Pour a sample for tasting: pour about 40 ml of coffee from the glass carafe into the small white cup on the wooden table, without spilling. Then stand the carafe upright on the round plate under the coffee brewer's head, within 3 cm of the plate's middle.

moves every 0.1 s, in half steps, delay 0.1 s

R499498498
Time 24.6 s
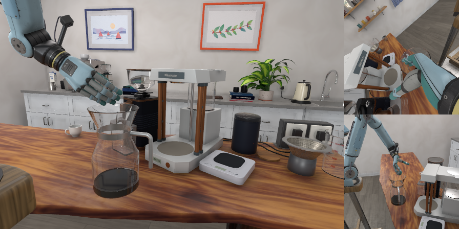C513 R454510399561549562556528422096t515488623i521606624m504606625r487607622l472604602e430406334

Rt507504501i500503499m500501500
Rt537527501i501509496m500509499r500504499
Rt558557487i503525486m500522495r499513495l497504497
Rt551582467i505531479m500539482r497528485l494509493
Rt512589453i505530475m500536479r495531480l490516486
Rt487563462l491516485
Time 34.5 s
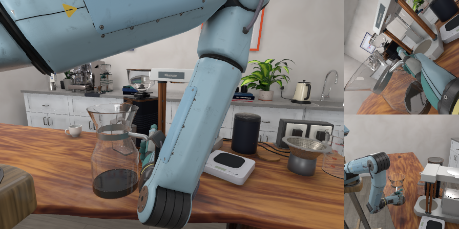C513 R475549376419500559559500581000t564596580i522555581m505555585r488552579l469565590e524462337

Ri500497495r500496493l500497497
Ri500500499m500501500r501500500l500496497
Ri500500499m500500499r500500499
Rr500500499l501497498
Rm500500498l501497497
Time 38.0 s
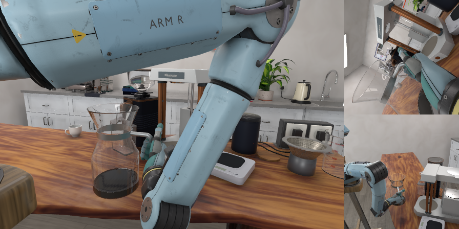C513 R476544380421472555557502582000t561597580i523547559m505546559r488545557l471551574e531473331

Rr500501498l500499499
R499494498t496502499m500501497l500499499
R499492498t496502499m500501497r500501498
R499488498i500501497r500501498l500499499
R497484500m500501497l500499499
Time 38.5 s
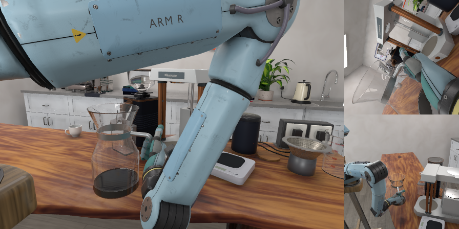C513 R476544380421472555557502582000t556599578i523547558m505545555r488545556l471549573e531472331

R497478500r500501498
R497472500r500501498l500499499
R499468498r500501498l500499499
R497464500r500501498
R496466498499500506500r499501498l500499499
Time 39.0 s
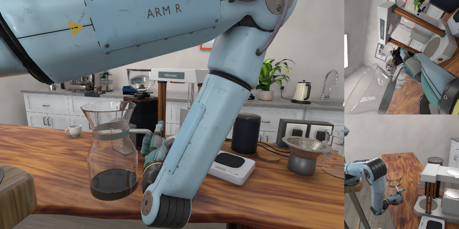C513 R477540380421472555557502582000t555600578i523546556m505545553r488544554l471548572e529468331

R496468498l500499499
R496474498r500501498
R497478500r500501498l500499499
Rl500499499
Rr500501498
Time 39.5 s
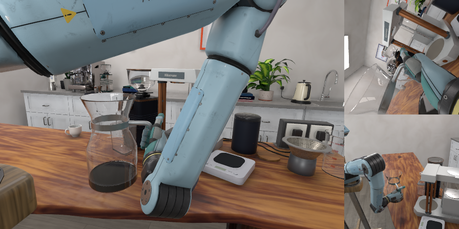C513 R476535380422471555557502582000t555600578i523546556m505545553r488543553l471547571e527462329

Rr500501498l501499499
Rl501500499
Rr500501498
Rr500501498l500499499
R499492496496500501500l500499499
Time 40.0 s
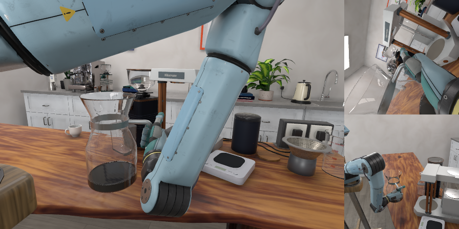C513 R476534380422471555557502582000t555600578i523546555m505545553r488543551l471546569e527462329

R500486497493500498500r500501498
R496474511493498498500l500500499
R486466531496496498500
R469464555498494497500r500501498l500500499
R456466570499494496500l500500499
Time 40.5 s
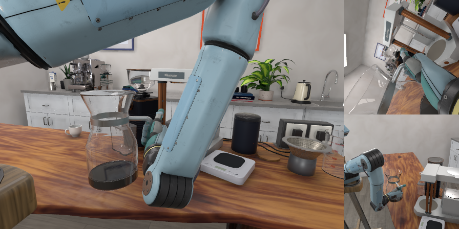C513 R476531382420474555556503583000t555600578i523546555m505545553r488543551l471546568e524456330

R440470578499496496500
R426472581499496493500l500500499
R417474579500498490500l500500499
R412476575498498488500r499501498
R407478569500500487500l500500499
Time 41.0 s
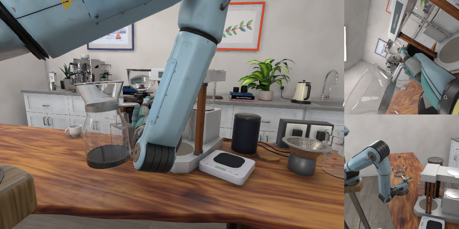C513 R464526399417479551553499585000t555600578i523546555m505545553r488543550l471546567e514449341

R401480565500504487500l500500499
R398482561500506484500r500501498
R397484556501510482500l500500499
R397484553501512479500l500500499
R396486552501516476500
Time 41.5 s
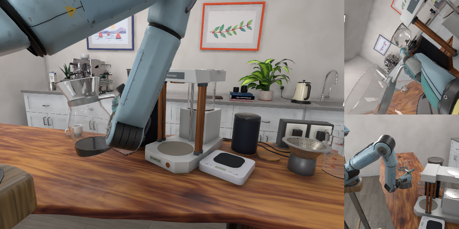C513 R441523415416490554555490583000t555600578i523546555m505544553r487543550l471546566e498445356

R394486550499518473500l500500499e403478554
R395488548498522471500r500501498l500500499
R402490544498524471500
R413492541496528470500l500500499
R423494538495528471500l500500499
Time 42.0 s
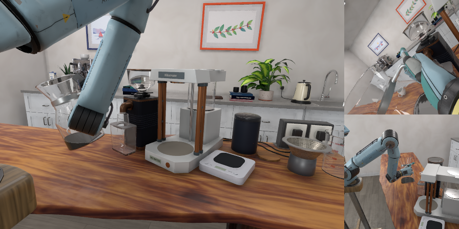C513 R421522426424506564562479576000t555600578i523546555m505544553r488542549l471546564e481442366

R432494536495530471500
R439496536493530472500l500500499
R446496535493530472500r500501498l500500499
R453496534490530472500
R459498532489530473500l500500499
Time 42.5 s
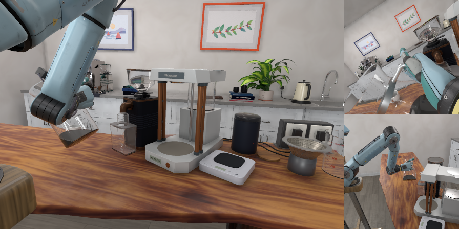C513 R407522436442523578571466562000t555600578i523546555m505544553r488542549l471547563e462440373

R465500533489530473500l500500499
R468500530487530474500r500501498
R474502531487530477500l500500499
R478502530485528478500
R482502529485526478500l500500499
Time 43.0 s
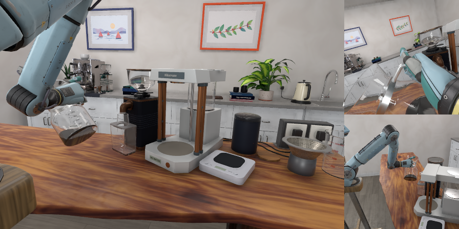C513 R401524444467539586576456549000t555600578i523546555m505544553r488542549l471547562e447439375

R485502527485524478500r500501498l500500499
R490502526485524481500
R493504526485524481500l500500499
R494504525485522484500r500501498
R494504525485520484500l500500499e476518511
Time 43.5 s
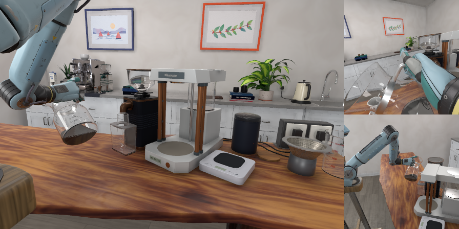C513 R399527451493552585577449538000t555600578i523546555m505544553r488542548l471546560e437442378

R496502524485520484500
R499502524485518484500l500500499
R497504522485516484500
R499504521483516485500
R499504521484514487500l500500499
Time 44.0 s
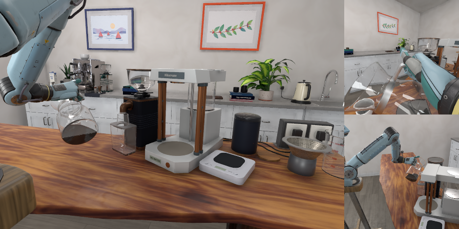C513 R399529457509560580576444533000t555600578i523546555m505544553r488542547l471546560e433445380

R499504518486514488500
R499506518486510488500
R500504516486510488500
R498502514485508491500
R496504511485506491500
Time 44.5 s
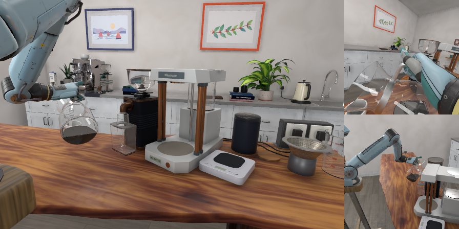C513 R399531461522566572574441532000t555600578i523546555m505544553r488542547l471546559e429449382

R496502511488504492500
R496502508489502493500
hold
hold
hold
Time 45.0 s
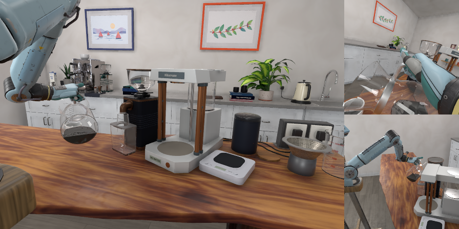C513 R399533464528570566572439534000t555600578i523546555m505544553r488542547l471546559e427451384

hold
hold
hold
R502492496
hold
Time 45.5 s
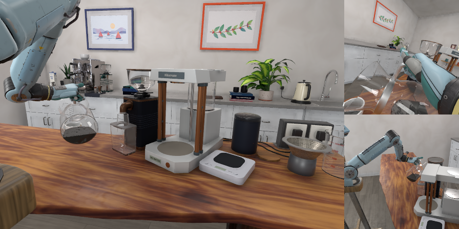C513 R399533464528570566572439534000t555600578i523546555m505544553r488542547l471546559e427451384

hold
hold
hold
hold
hold
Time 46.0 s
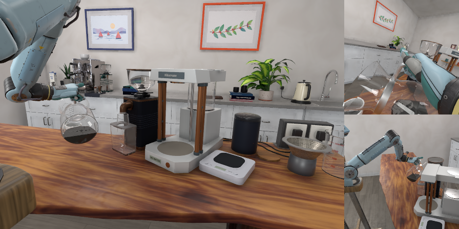C513 R399533464528570566572439534000t555600578i523546555m505544553r488542547l471546559e427451384

hold
hold
hold
hold
hold
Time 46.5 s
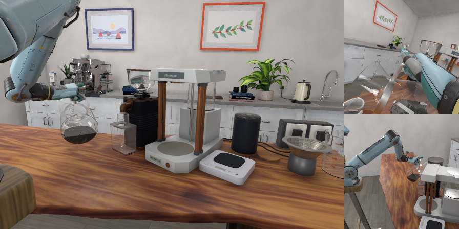C513 R399533464528570566572439534000t555600578i523546555m505544553r488542547l471546559e427451384

R498496494496500498500
R495500494496500495500
R494508492494500492500
R493514495491500492500
R493514498487500493500
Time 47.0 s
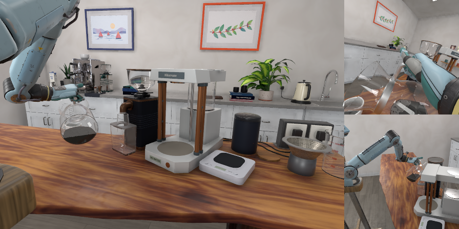C513 R398534464529570566571438534000t555600578i523546555m505544553r488542547l471546559e426452384

R492512503484500492500
R489502509483500491500
R489494511483500491500
R489486511483500491500
R490482510484500492500
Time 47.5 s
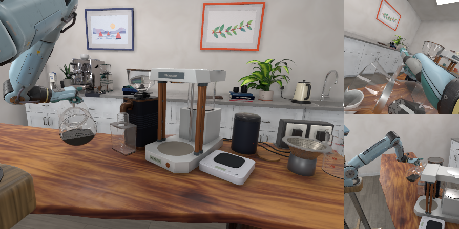C513 R397537465533574559567437540000t555600578i523546555m505544553r488542547l471545559e423454385

R491484507487500493500
R494486505491500495500
hold
hold
R500492497496500498500
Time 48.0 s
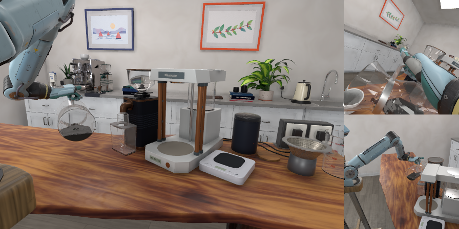C513 R395536467537576553564438545000t555600578i523546555m505544553r488542547l471545560e422454385

hold
hold
hold
R500492497
R499492498494500499500
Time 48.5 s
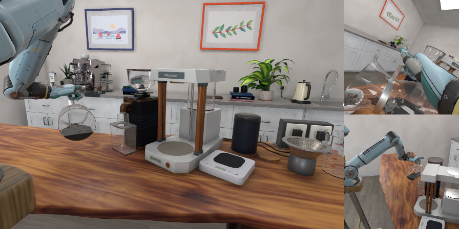C513 R395536467537576553564437545000t555600578i523546555m505544553r488542547l471545560e422454385

hold
hold
hold
hold
hold
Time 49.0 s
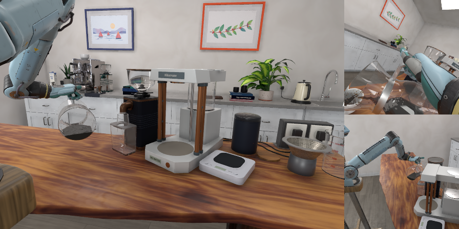C513 R395535468537577552564438546000t555600578i523546555m505544553r488542547l471545560e422454385

hold
R499492498496500498500
hold
hold
hold
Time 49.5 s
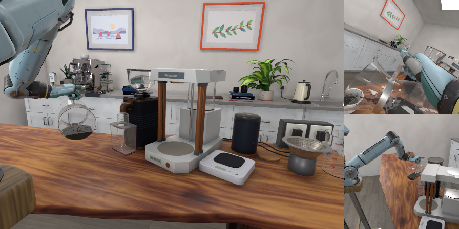C513 R395535468538577552563438546000t555600578i523546555m505544553r488542547l471545560e421454385

hold
hold
R503498490501500502500
R508502484507500505500
R514508476513500510500
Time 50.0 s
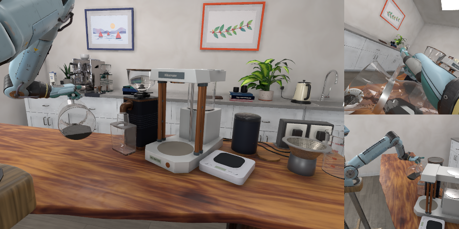C513 R395535468538576552564438546000t555600578i523546555m505544553r488542547l471545560e421454385

R516508472517500512500
R515510473517500512500
R511510476514500512500
R509508483509500508500
R506504488507500505500
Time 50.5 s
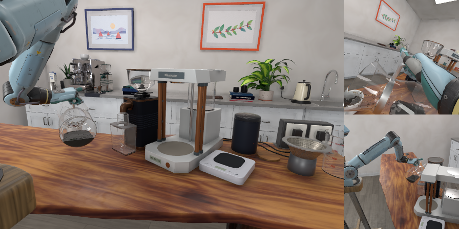C513 R398539463531571563569438537000t555600578i523546555m505544553r488542547l471545560e424455385

R502498493501500502500
hold
hold
hold
hold
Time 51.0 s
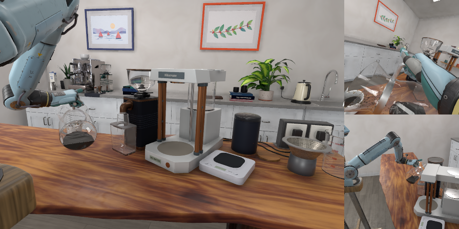C513 R398540462530570565570438535000t555600578i523546555m505544553r488542547l471545559e424455385

hold
hold
hold
hold
hold
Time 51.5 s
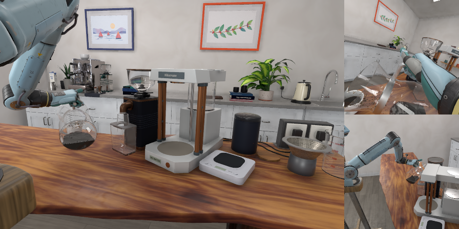C513 R398540462530570565570438535000t555600578i523546555m505544553r488542547l471545559e424455385

hold
hold
hold
hold
hold
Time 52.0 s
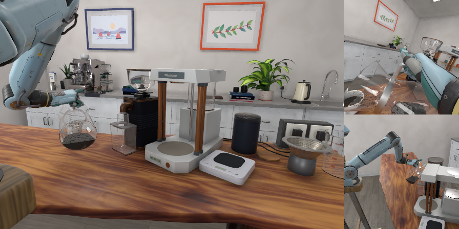C513 R398540462530570565570438535000t555600578i523546555m505544553r488542547l471545559e424455385

hold
hold
hold
hold
hold
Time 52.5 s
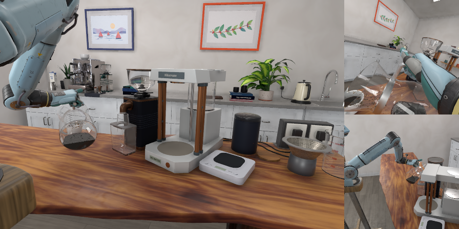C513 R398540462530570565570438535000t555600578i523546555m505544553r488542547l471545559e424455385

hold
hold
hold
hold
hold
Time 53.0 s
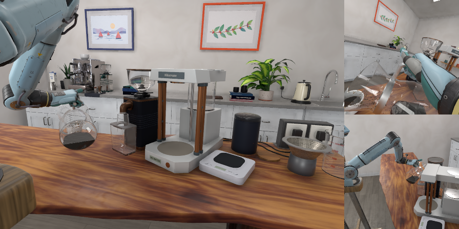C513 R398540462530570565570438535000t555600578i523546555m505544553r488542547l471545559e424455385

hold
hold
hold
hold
hold
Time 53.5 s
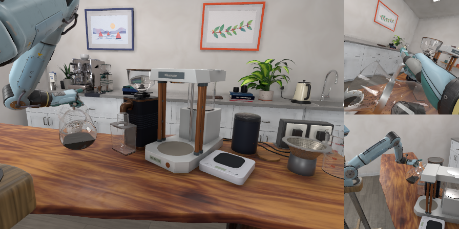C513 R398540462530570565570438535000t555600578i523546555m505544553r488542547l471545559e424455385

hold
hold
hold
R504490492501500502500
R507484487505500503500
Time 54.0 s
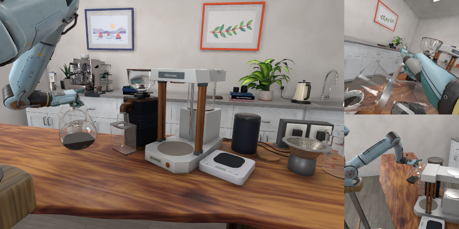C513 R398540462530570565570438535000t555600578i523546555m505544553r488542547l471545559e424455385

R518476481511502507500
R525468477514502512500e525482493
R540460471518506514500
R551454465522508515500
R564448455525510516500
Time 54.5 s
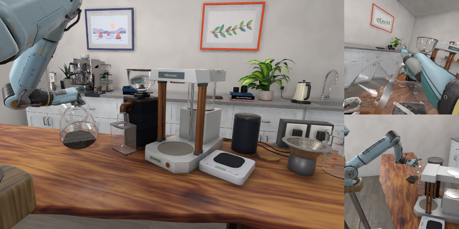C513 R402535459527565571574439528000t555600578i523546555m505544553r488542547l471545559e428452384

R572442446529512518500e521444465
R573444432531514516500e498436456
R568446421531516516500l500500499e468428444
R562454410531516516500e451436442
R560462404531516516500e448444444
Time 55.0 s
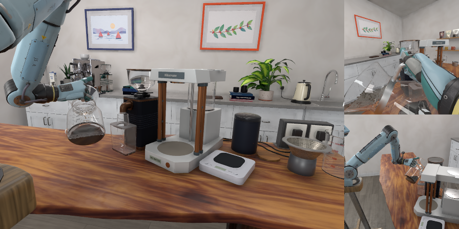C513 R417524448526550583583444507000t555600578i523546555m505544553r488542547l471546559e431440377

R559472400532518515500e444460452
R557480398534518514500l500500499e435468457
R559486400533520512500e432480462
R563492402533520512500e432490469
R566498407533522512500e444502481
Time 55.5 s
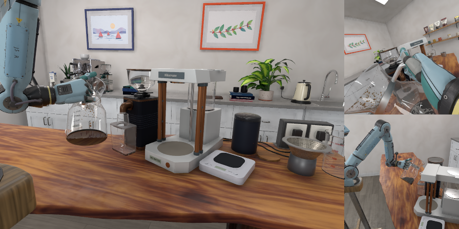C513 R429518427532530590588455484000t555600578i523546555m505544553r488542547l471545558e418430367

R569502410533522510500l500500499e446512489
R573506414533524510500e454522500
R577508416533524507500e454528506
R580512421533524507500e468536518
R584516426535526505500l500500499
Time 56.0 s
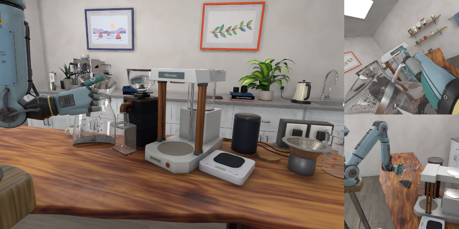C513 R445519408544510589586467461000t555600578i523546555m505544553r488542547l471545557e407433365

R588518430534526504500
R590520436534528504500
R591522441532526502500
R589522448531526501500
R586522455527524499500l499500499
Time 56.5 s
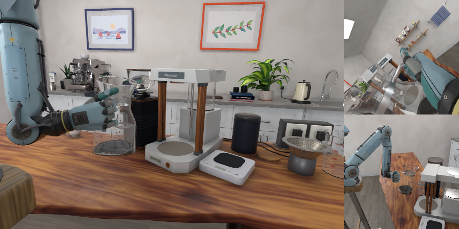C513 R464523392560490579577481439000t555600578i523546555m505544553r488542547l471545557e407443374

R580520462526522500500
R570518473523520500500
R559516481518516501500l500500499
R545512490513512500500
R532508495510508500500
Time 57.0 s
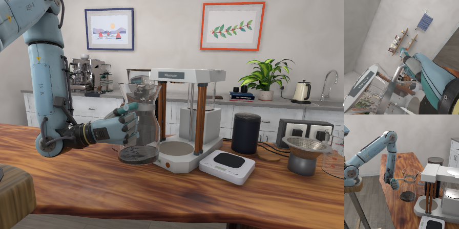C513 R481528384571476566566492426000t555600578i523546555m505544553r488542547l470545556e415453382

R519502498l500500499
hold
hold
R499496498504500502500l500500499
hold
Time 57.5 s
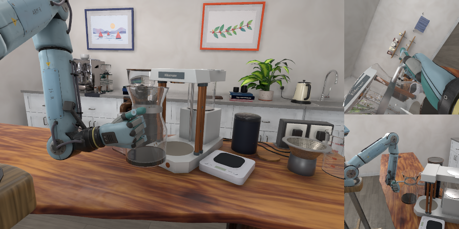C513 R485529384573473563564494423000t555600578i523546555m505544553r488542547l471544556e417455384

R500496500506500501500
R509498508508500501500l500500499
R518498519510500500500
R529500530510502500500e529506508
R535500538510502497500l500500499
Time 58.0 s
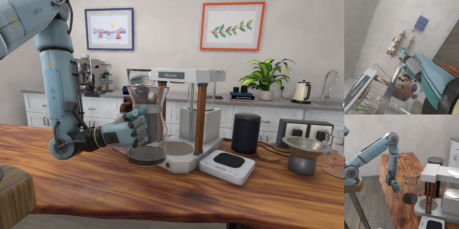C513 R487529385573472562564496423000t555600578i523546555m505544553r488542547l471544555e418455385

R539500543509502498500
R539500546509500498500
R538498544506500501500l500500499
R536498543
R536496543
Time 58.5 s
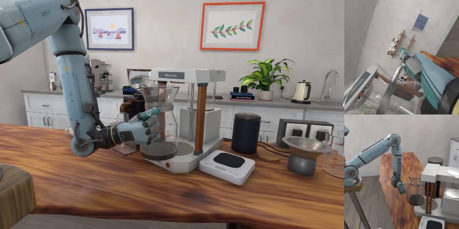C513 R495530395573468560563498422000t555600578i523546555m505544553r488542547l471543554e424457387

R536496543l500500499
R536496543
R536496543
R536496543
R535496541l500500499
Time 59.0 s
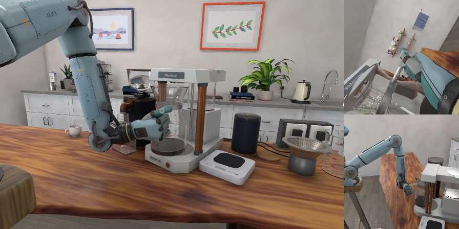C513 R503530404573468560563498422000t555600578i523546555m505544553r488542547l471543554e429459388

R530500535
R524506527
R514510514
R507510505l500500499
hold
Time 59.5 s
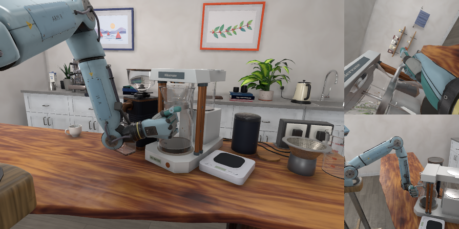C513 R510532412573468560563498422000t555600578i523546555m505544553r488542547l471543553e433461389

hold
hold
hold
R499502498502500499500i500499501m500500502r500499502l500500502
Rt504498501i499500520m500500523r501498522l501502518
